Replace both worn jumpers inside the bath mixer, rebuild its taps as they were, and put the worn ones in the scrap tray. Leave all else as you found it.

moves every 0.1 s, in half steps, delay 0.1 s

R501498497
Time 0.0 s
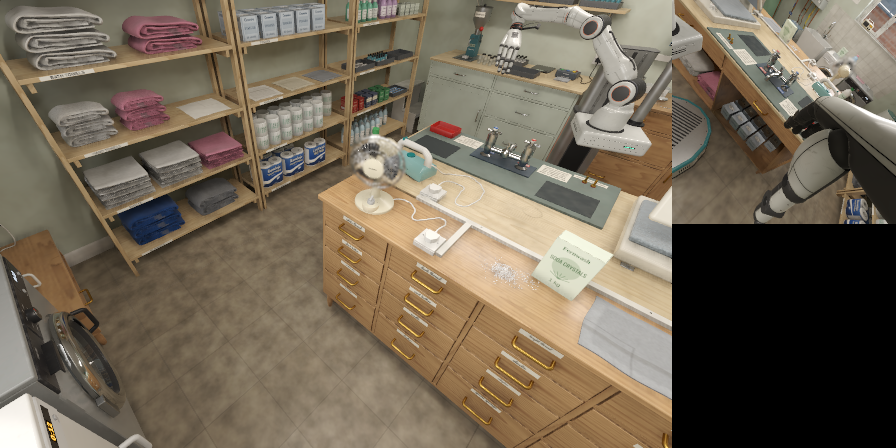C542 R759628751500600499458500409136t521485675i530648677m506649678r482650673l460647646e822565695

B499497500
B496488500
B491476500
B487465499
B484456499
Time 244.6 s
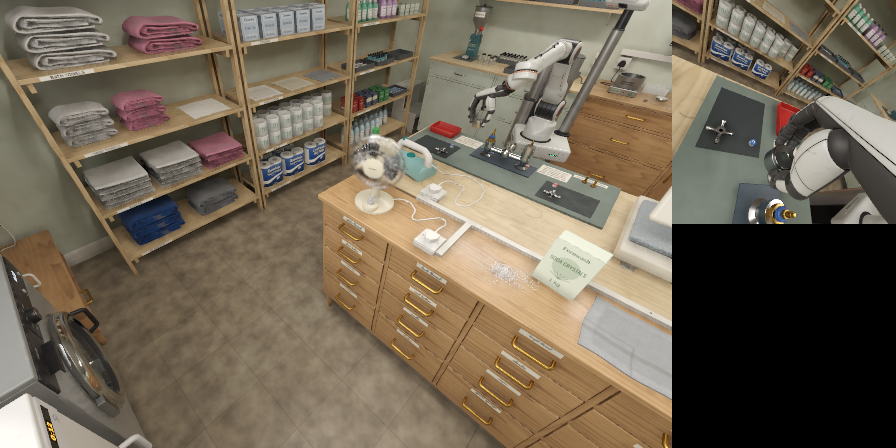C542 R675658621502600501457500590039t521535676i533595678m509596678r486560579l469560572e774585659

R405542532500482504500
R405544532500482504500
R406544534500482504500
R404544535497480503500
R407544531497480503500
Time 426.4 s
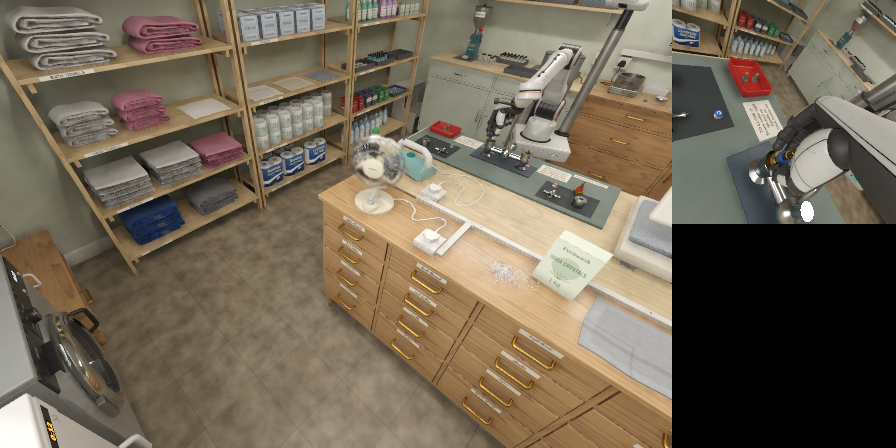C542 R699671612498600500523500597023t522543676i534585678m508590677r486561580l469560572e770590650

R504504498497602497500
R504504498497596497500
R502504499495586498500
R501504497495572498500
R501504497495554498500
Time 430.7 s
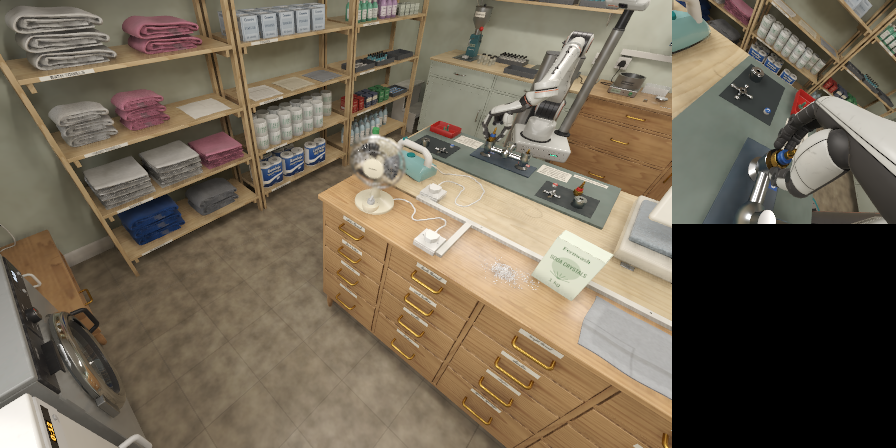C542 R699672612501600501428501569033t521538677i534590677m510594677r486561580l468560572e789578665

R503498501499402503500i500504501
R503498501497408503500r500499502l500499502
R502496504497420503500r500496505l501498504
R502496504498432501500i500501500r500498509l502495506
R501496502498440501500l501498507
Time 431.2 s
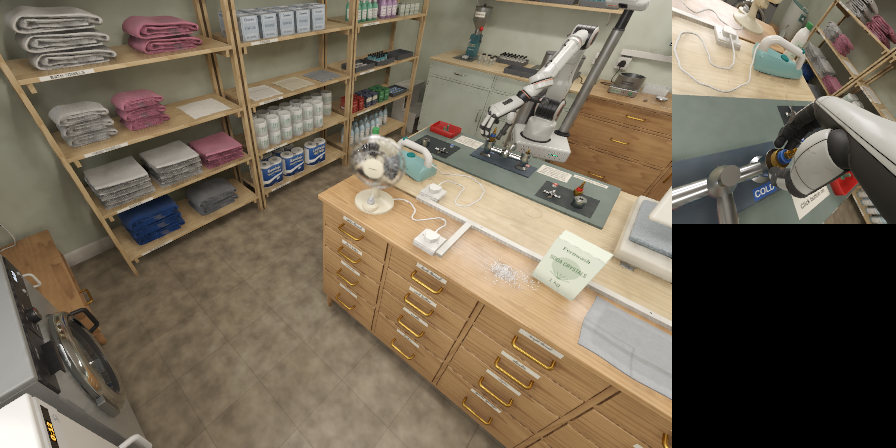C542 R700672612501600502400501492034t521538677i534594678m510594677r486558584l469558576e804573684

R501496502496450502500r500500506l501499506
R501498502496456502500
R499498503498460501500r500500503l501500502
R499498503498464501500r500500502l500500501
R499496503498466501500l500500501
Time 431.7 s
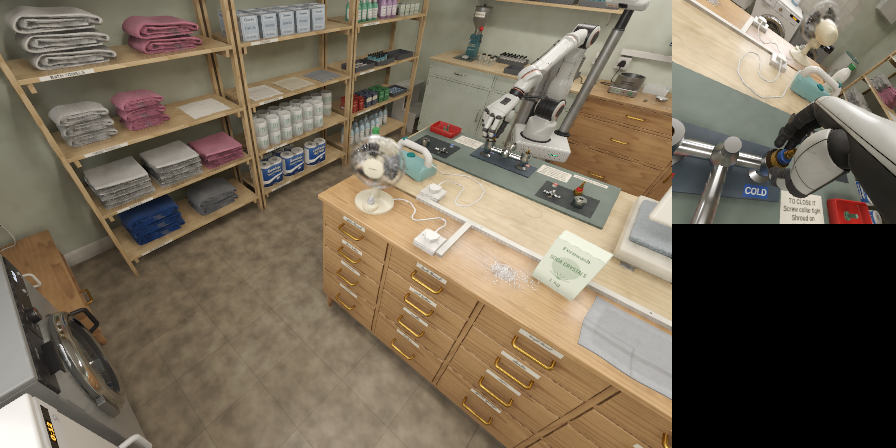C542 R700672612500600502414501450035t521538677i534594678m510594677r486557593l470556584e807573687

R499498503498464501500
R498498501498462501500
R498498501498462501500
R501498502499458498500
R501500502499452498500
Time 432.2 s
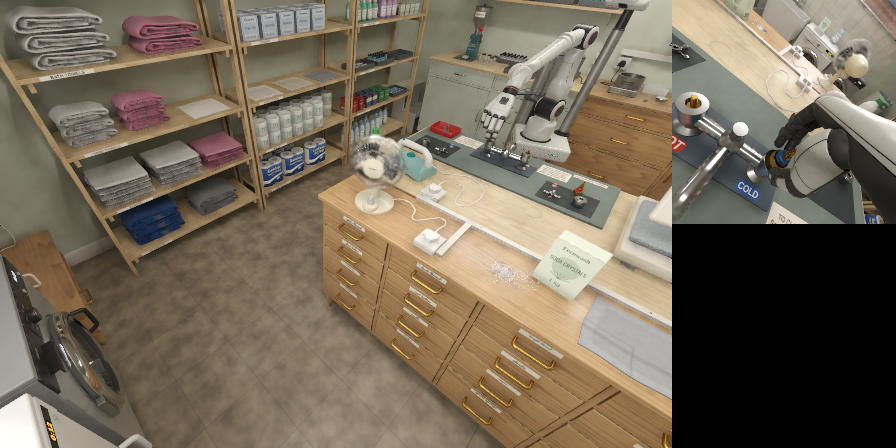C542 R700672612499600501437500423035t521538677i534594678m510594677r486557594l470556584e805573686

R498498501497446499500
R498500501497440499500
R499500503499434498500
R499500503501426497500
R500500500501418497500
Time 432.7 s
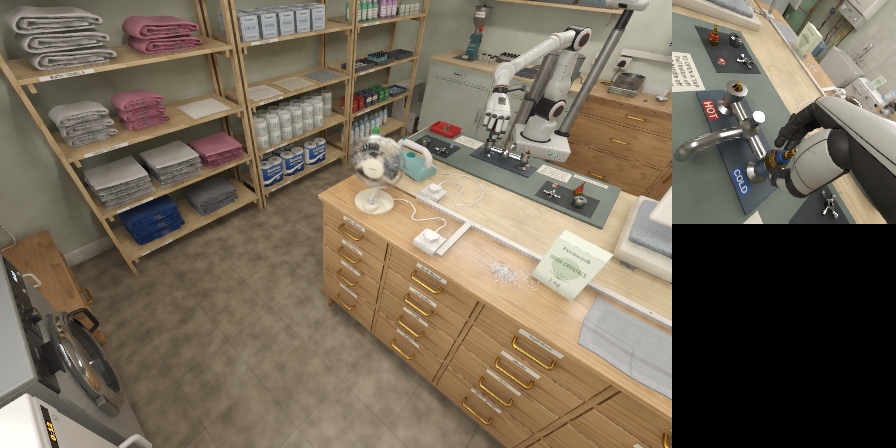C542 R700672612499600500488500401035t521538677i534594678m510594677r486557594l470556584e793575682

R498500501501414497500
R499500503501410497500
R501500502501410497500
R500502500501412497500
R500502500503432497500
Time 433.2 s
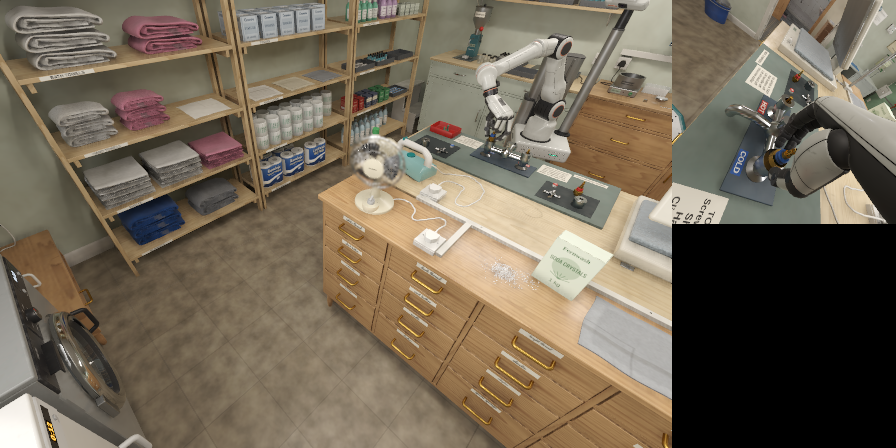C542 R699671612498600499566500425035t521538677i534594678m510594677r486557594l470556584e771583673

R500500500503452497500
R503498501503474497500
hold
hold
hold
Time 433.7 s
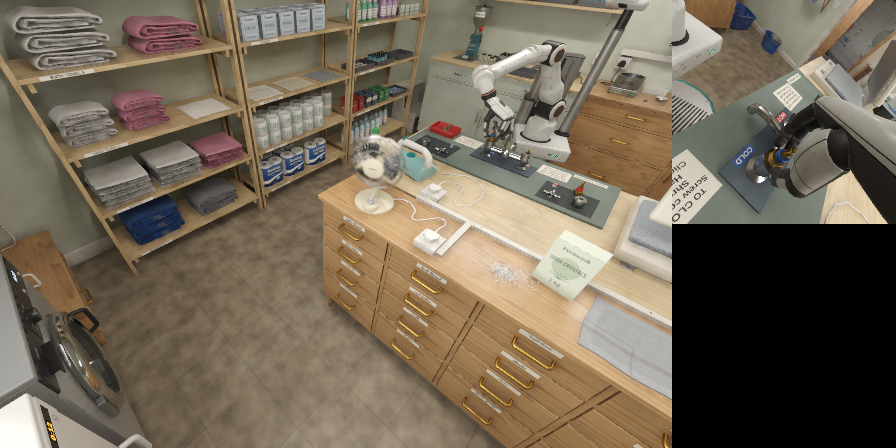C542 R699672612500600499586500449035t521538677i534594678m510594677r486557594l470556584e762589667

hold
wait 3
Rt500504500i500496500m499497500
R502498504t500505500i500495500m499496500
Rt500505500i500495500m500496500
R503498501500502500500t500499500i500495500m500496500
